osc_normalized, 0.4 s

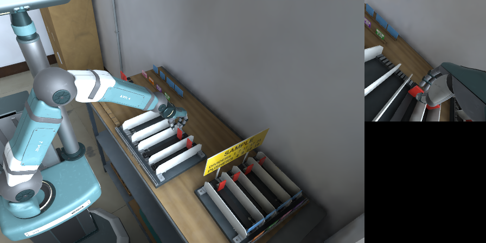R 34 598 141, 0 0 -100, -2 100 0, 17, tips 15 31 124, 24 63 125, 6 63 125. Base. Camera 632 135 948, -54 44 -72, 57 82 7

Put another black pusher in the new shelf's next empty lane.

[0.000, 0.000, 0.000, 0.000, 0.000, 0.000, 0.65, 0.000, 0.000, 0.000, 0.000, 0.000, 0.000, 0.000, 0.000, 0.000, -0.386, 0.000, 0.002]
